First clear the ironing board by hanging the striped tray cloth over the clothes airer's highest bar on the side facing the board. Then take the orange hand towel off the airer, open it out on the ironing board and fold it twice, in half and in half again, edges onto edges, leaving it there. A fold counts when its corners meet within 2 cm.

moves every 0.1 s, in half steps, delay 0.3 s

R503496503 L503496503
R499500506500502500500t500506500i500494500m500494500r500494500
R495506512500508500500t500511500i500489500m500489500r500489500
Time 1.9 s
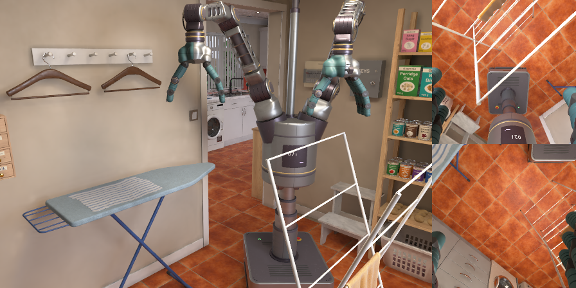C515 R477544631500600501600500499202t500381732i537616735m500616735r463616735e516449736 L632558619500600501400500500202t500620732i537383734m500383734r463383734e677444719

R485516523500514500500t500511500i500489500m500489500r500489500 L503498503
R477526532498520501500t500509499i500489499m500489499r500489499
R468536542500526500500t500507499i500489499m500489499r500489499
R460542549499532498500t500506500i500489500m500489500r500489500
R455548553499536498500t500507500i500488500m500488500r500488500
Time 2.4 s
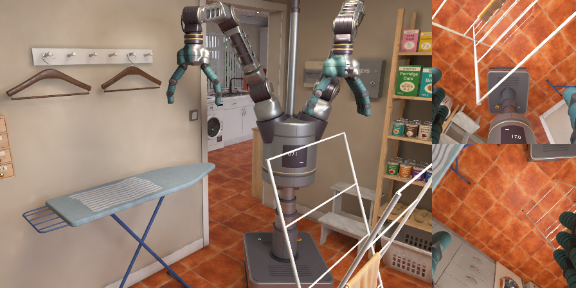C515 R475547634500600501600500492183t500392732i537604735m500604735r463604735e516449737 L632558619500600501400500501202t500620732i537383734m500383734r463383734e676444719

R453552557500538500500t500508500i500487500m500487500r500487500
R456552557498538501500t500508500i500488500m500488500r500488500
R455552555498538501500t500509499i500488500m500488500r500488500
R455550555500536500500t500509499i500487500m500487500r500487500
R453550557500536500500t500510499i500488500m500488500r500488500
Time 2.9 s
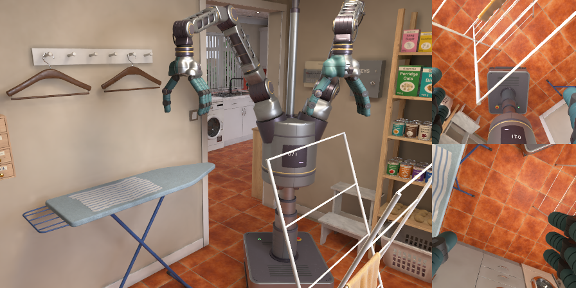C515 R463560646501600500592499461152t500403732i537584734m500584734r463584734e514448743 L632558619500600501400500501202t500620732i537383734m500383734r463383734e676444718

R455552555500536500500t500511500i500488500m500488500r500488500
R453552557501538502500t500512500i500490500m500490500r500490500
R455550555500538503500t500512500i500495500m500495500r500495500
R455552555500536503500t500512500i500496500m500496500r500496500
R455552555498536501500t500511500i500498500m500498500r500498500
